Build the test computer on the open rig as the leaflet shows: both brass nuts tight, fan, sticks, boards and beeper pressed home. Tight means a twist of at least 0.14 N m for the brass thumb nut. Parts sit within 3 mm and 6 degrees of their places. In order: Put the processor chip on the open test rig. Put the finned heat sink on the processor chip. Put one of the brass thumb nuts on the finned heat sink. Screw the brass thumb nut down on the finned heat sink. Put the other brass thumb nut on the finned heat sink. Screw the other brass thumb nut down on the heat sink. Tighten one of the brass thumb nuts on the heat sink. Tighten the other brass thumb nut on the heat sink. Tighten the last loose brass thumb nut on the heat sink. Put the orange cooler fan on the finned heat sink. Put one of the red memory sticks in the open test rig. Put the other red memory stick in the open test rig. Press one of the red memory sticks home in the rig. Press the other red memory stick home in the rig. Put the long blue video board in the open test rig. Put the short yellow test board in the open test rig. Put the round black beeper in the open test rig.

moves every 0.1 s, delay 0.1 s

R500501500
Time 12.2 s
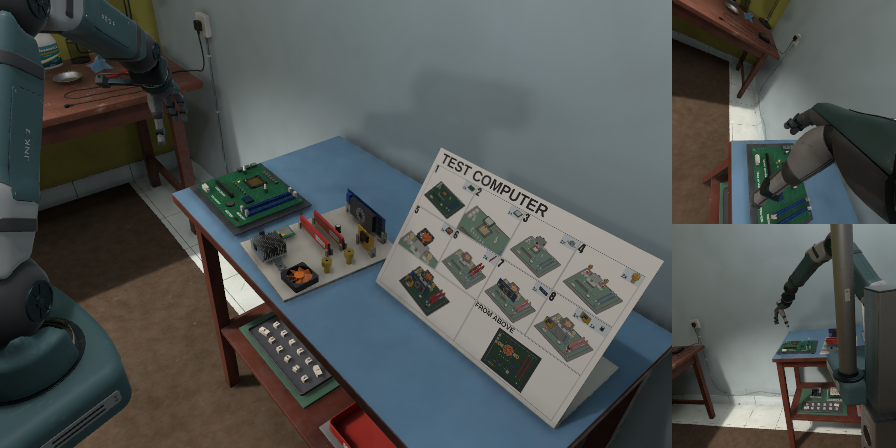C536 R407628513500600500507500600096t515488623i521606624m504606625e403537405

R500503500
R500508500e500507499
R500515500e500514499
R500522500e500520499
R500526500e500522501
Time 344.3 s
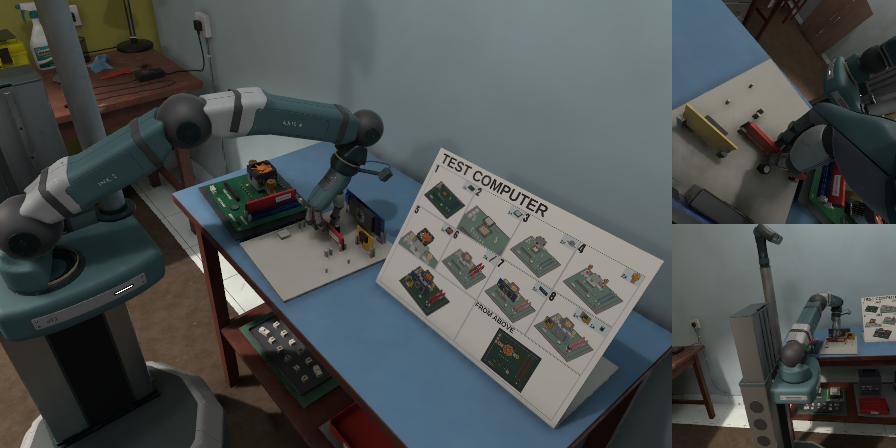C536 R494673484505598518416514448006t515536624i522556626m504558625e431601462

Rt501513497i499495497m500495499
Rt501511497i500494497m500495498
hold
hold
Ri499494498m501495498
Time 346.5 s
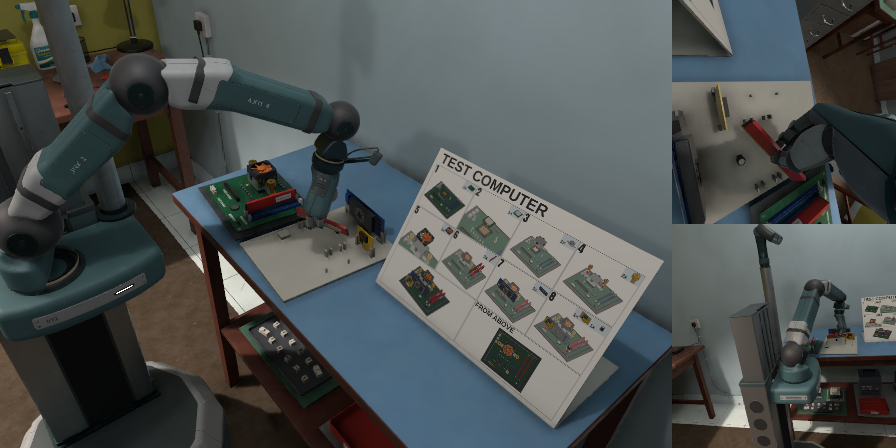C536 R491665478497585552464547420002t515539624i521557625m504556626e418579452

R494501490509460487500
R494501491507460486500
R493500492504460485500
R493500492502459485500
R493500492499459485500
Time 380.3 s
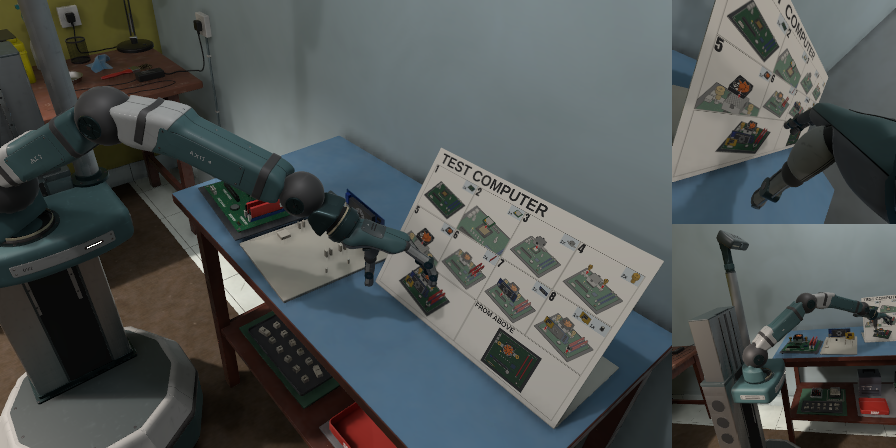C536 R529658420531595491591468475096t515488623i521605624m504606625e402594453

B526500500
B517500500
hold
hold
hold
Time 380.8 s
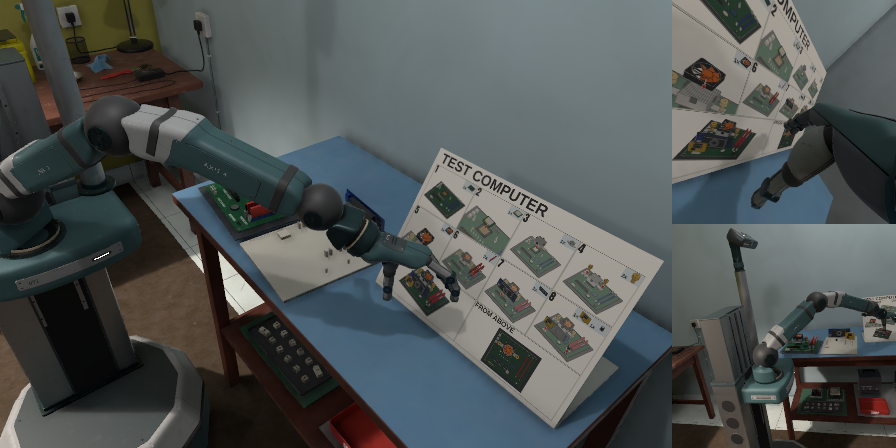C536 R535658413531595492591468475096t515488623i521605624m504606625e409594443

hold
hold
R500501500
hold
hold
R497481510499498501500t500514501i500491501m500491500
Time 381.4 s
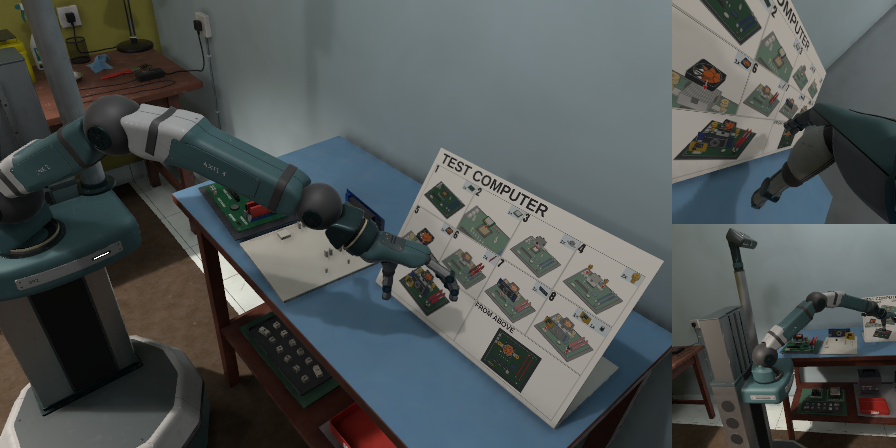C536 R535658413531595491591468475096t515488623i521605624m504606625e409594443

R494460521498495503500t500516501i500488501m500488500
R493450526497494503500t500514501i500487500m500488500
R493453526497493503500t500512500i500489500m500488500
R493456529496493504500t500513500i500488500m500488500
R491460536496491505500t500512500i500488500m500488500
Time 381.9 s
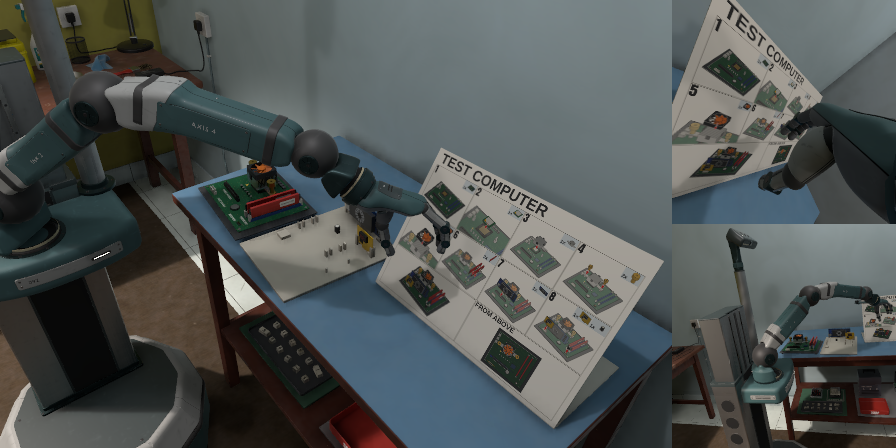C536 R532637424528596490595471485067t515507625i521588625m504590625e404586448

R489473543495489505500t500511500i500489500m500488500
R488486550494487506500t500509500i500488500m500488500
R487495553494486506500t500501500i500499500m500495500
R486499555494486506500t501512498i499491499m500496499
R486501555494485506500t500503500i500496500m500495500
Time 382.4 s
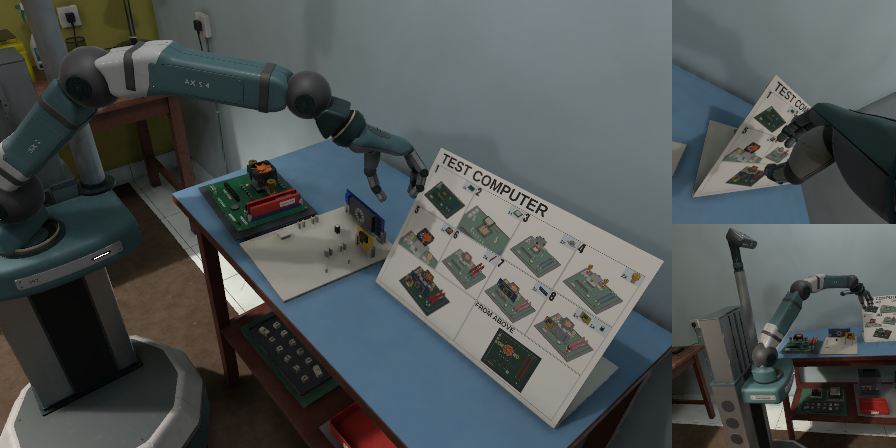C536 R525626448521597485598480509039t515520625i521574626m504574625e399579456

R486503555494485506500t500503500
R487507554494485505500t501515496i500489497m500493498
R487513552494485504500t499500500i500499500m500499500
R488526545495487504500t499497501i500502501
R490539537496489504500t499492502
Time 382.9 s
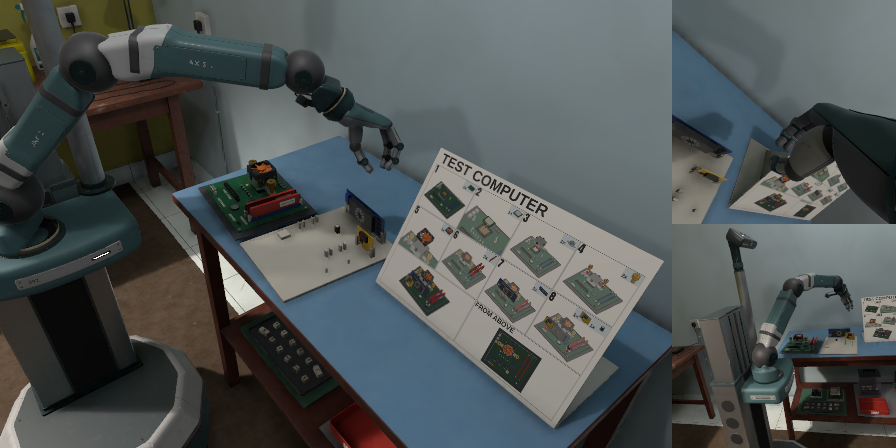C536 R518630475517596478592492537021t516530623i521565625m504568625e396576465

R492547531496491503500i500503500
R493549527497492502500
R493549525497493502500
R494547523498494502500
R496530516499496501500
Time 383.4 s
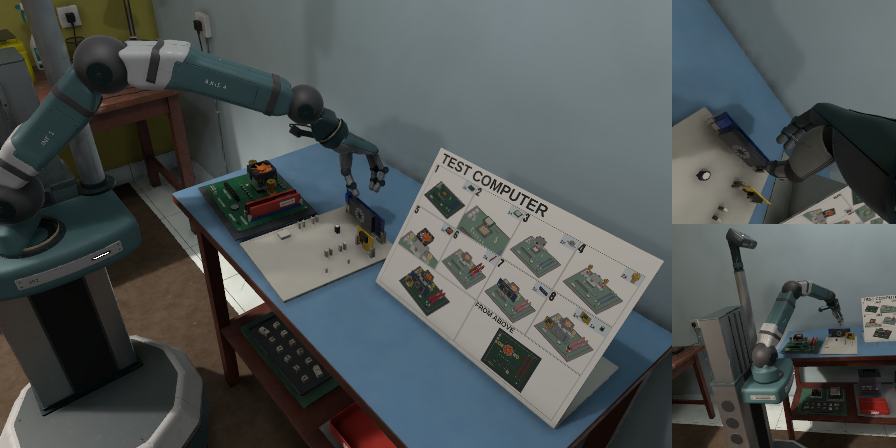C536 R514655490516595474586499551029t515525624i521569625m504569625e398579471

hold
R499501501
hold
hold
hold
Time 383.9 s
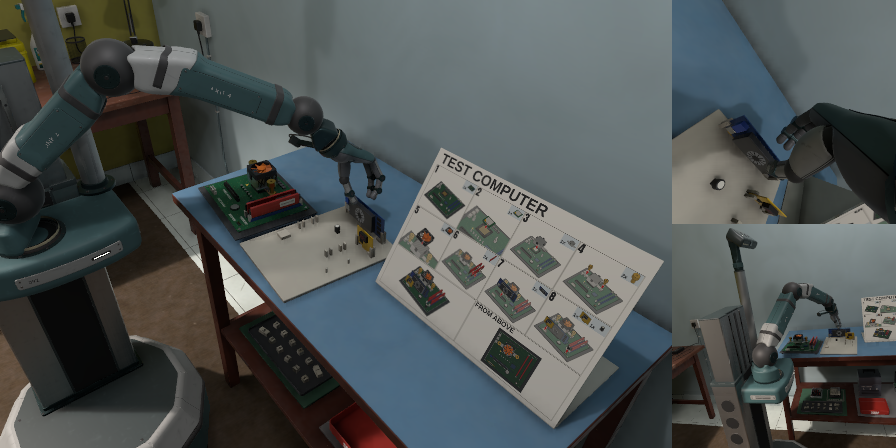C536 R513660493516595474585500553030t515525624i521569625m504569625e400581473

R500499500
hold
hold
hold
R500510499
R501519498
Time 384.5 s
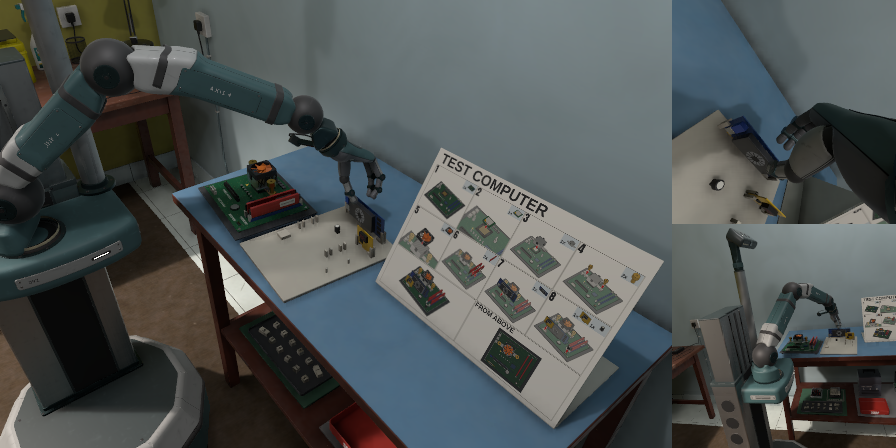C536 R514659493516595474585500553030t515525624i521569625m504569625e400581473

R501520498
R500514499500500500500
R500510500
R500509500
hold
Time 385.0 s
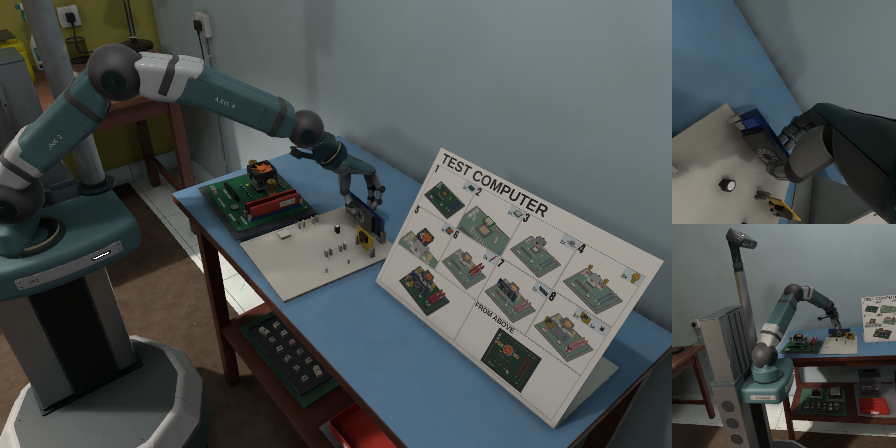C536 R514667492516595474585500553030t515525624i521569625m504569625e402583473

hold
Rt500506500i500496500m500495500
hold
Ri500496500m500495500
Rt500504500i500496500m500495500
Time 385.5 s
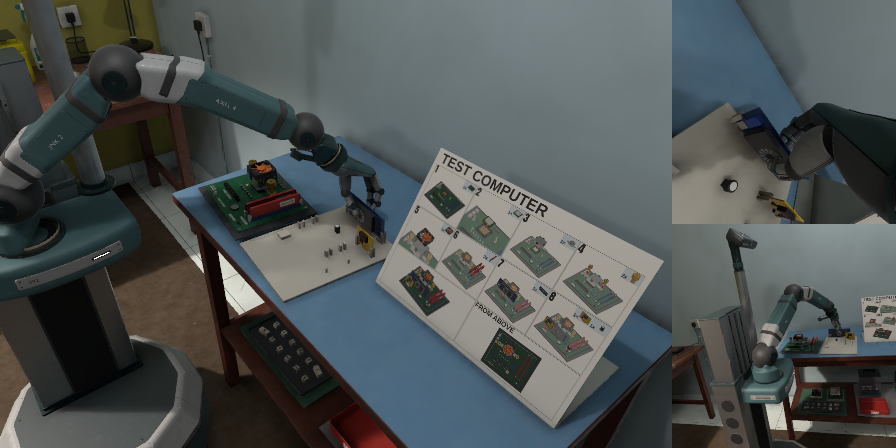C536 R514668492516595474585500553021t515530624i521566625m504565625e402583473

Rt500504500i500496500m500495500
Rt500504500i500496500m500495500
Rt500504500i500496500m500495500
Rt500499500i500496500m500495500
Ri500495500m500500499
